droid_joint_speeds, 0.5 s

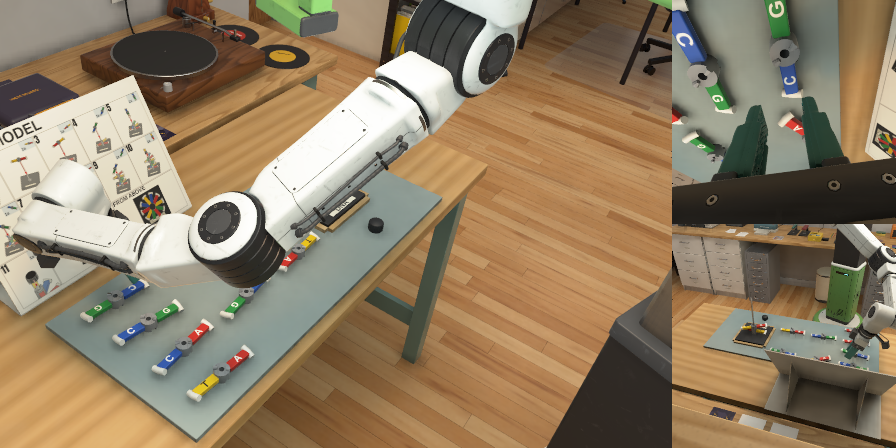R joints -95 57 92 65 -80 -80 106, 657 350 869, 8 -34 -94, 97 23 0, 34. Torso joints 563. Base. Camera -176 612 1683, 58 -51 -63, -59 -80 10

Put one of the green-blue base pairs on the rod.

[0.24, 0.01, -0.16, -0.67, -0.08, 0.04, 0.48, 0.64, 0.000, 0.000, 0.000, 0.000]
